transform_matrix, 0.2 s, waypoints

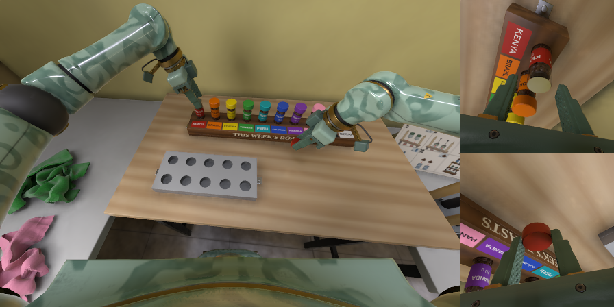R 465 -222 66, 21 29 -93, -82 58 0, 35. L 611 110 118, 4 -34 -94, 100 8 1, 49. Base. Head 0 56. Camera 162 0 450, 56 0 -83, 0 -100 0
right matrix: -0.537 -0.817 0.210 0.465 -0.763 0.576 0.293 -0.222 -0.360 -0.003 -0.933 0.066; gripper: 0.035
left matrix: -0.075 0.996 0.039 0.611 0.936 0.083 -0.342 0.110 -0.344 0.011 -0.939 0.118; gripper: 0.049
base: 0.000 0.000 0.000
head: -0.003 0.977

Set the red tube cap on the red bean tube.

right matrix: -0.530 -0.817 0.226 0.489 -0.757 0.576 0.309 -0.182 -0.382 -0.007 -0.924 0.099; gripper: 0.024
left matrix: -0.074 0.997 0.038 0.600 0.936 0.082 -0.342 0.117 -0.344 0.011 -0.939 0.139
